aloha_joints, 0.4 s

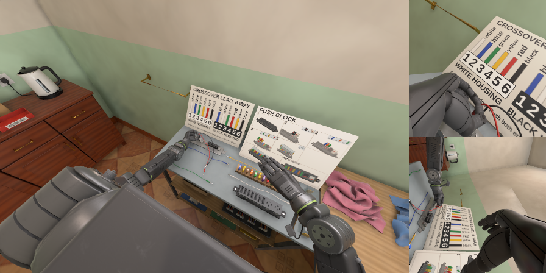R joints -10 25 -15 135 50 -41 -62, 416 -65 244, 73 27 -63, 11 86 50, 81, tips 13 -10 103, 18 89 104, 3 90 105, -11 90 102, -24 88 86. L joints 6 29 -15 66 33 9 80, 582 334 60, 75 -60 -27, -62 -78 0, 0, tips 15 -34 90, 16 -43 91, 5 -38 53, -9 -36 47, -18 -35 43. Torso joints 834. Base. Head 29 50. Camera 117 36 700, 56 31 -77, 48 -88 0
[0.102, 0.505, -0.254, 1.159, 0.568, 0.160, 1.388, 0.00, 0.015, -0.034, 0.090, 0.016, -0.043, 0.091, 0.005, -0.038, 0.053, -0.009, -0.036, 0.047, -0.018, -0.035, 0.043, -0.182, 0.438, -0.263, 2.362, 0.867, -0.721, -1.077, 1.00, 0.013, -0.010, 0.103, 0.018, 0.089, 0.104, 0.003, 0.090, 0.105, -0.011, 0.090, 0.102, -0.024, 0.088, 0.086, 0.834, 0.000, 0.000, 0.000, 0.504, 0.873]

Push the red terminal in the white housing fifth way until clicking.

[0.087, 0.503, -0.233, 1.192, 0.569, 0.130, 1.377, 0.00, 0.017, -0.046, 0.082, 0.019, -0.032, 0.083, 0.005, -0.038, 0.053, -0.009, -0.036, 0.047, -0.018, -0.034, 0.043, -0.181, 0.438, -0.262, 2.363, 0.867, -0.723, -1.075, 1.00, 0.013, -0.010, 0.103, 0.018, 0.089, 0.104, 0.003, 0.090, 0.105, -0.011, 0.090, 0.102, -0.024, 0.088, 0.086, 0.834, 0.000, 0.000, 0.000, 0.503, 0.873]
